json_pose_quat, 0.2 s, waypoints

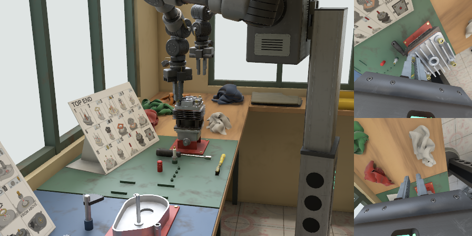R 491 -309 1083, 0 0 -100, -100 -7 0, 18. L 455 37 1036, 0 0 -100, -63 -78 0, 10. Base. Camera -261 1545 1435, 41 -87 -28, -90 -43 -1
{"right": {"position": [0.491, -0.309, 1.083], "rotation": [0.003, 0.731, -0.682, 0.000], "gripper": 0.018}, "left": {"position": [0.455, 0.037, 1.036], "rotation": [0.001, -0.942, 0.335, -0.001], "gripper": 0.010}, "base": [0.000, 0.000, 0.000]}

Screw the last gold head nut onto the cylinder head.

{"right": {"position": [0.491, -0.310, 1.083]}, "left": {"position": [0.456, 0.036, 1.037], "rotation": [-0.001, -0.818, 0.575, -0.002], "gripper": 0.009}}
